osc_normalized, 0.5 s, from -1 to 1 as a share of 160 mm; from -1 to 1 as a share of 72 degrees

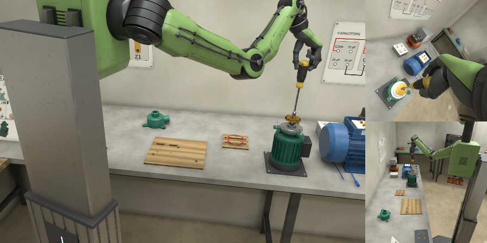R 586 -495 419, -18 1 -98, 60 -79 -12, 33, tips 14 23 124, 24 71 125, 6 71 125, -10 42 60. Base. Camera -617 -619 767, 79 40 -46, 46 -89 2

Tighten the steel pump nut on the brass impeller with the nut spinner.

[0.004, 0.019, -0.007, -0.326, 0.167, 0.584, 0.30, 0.000, 0.000, 0.000, 0.000, 0.000, 0.000, 0.000, 0.007, 0.000, 0.000, -0.011, 0.022, 0.000, 0.000, 0.000]
